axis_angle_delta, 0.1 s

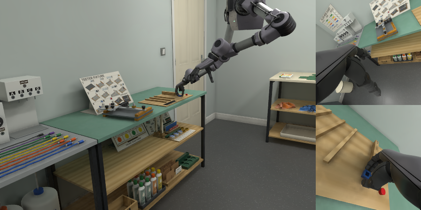R 456 -377 23, 0 0 -100, 78 -63 0, 32, tips 15 23 125, 23 70 125, 5 71 125, -11 40 66, -27 37 60. L 320 390 278, 0 0 -100, -100 0 0, 96, tips 15 12 123, 26 -105 124, 5 -106 125, -16 -106 122, -40 -102 103. Base. Camera 434 1889 541, 10 -96 -26, -100 -9 -4

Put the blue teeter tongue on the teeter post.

right rotation: 0.04 -0.88 -0.47 0.1; gripper: 3.0; thumb: 0.0 0.3 0.0; index: 0.0 -0.1 0.0; middle: 0.0 -0.1 0.0; ring: 0.0 0.0 0.0; little: 0.0 0.0 0.0
left position: 0.0 0.0 0.0
base: 0.0 0.0 0.0
